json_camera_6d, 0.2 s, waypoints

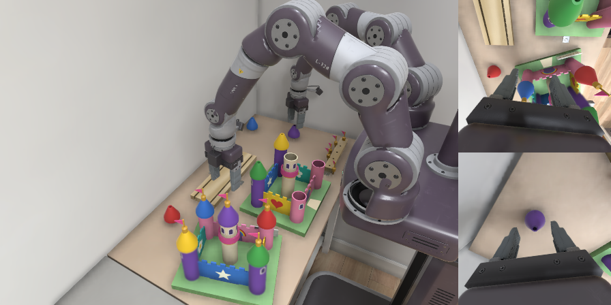R 283 -133 1361, 3 80 59, 33 55 -76, 65. L -11 78 901, 4 81 58, 76 36 -55, 65. Base. Camera 784, -3 -81 -59
{"right": {"position": [0.283, -0.133, 1.361], "rotation": [0.942, -0.222, 0.252, 0.334, 0.553, -0.763], "gripper": 0.065}, "left": {"position": [-0.011, 0.078, 0.901], "rotation": [0.650, -0.464, 0.602, 0.759, 0.356, -0.546], "gripper": 0.065}, "base": [0.000, 0.000, 0.000]}

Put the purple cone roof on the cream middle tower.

{"right": {"position": [0.284, -0.100, 1.385], "rotation": [0.940, -0.223, 0.257, 0.339, 0.555, -0.760], "gripper": 0.065}, "left": {"position": [-0.011, 0.078, 0.900], "rotation": [0.651, -0.464, 0.601, 0.758, 0.354, -0.548], "gripper": 0.065}, "base": [0.000, 0.000, 0.001]}
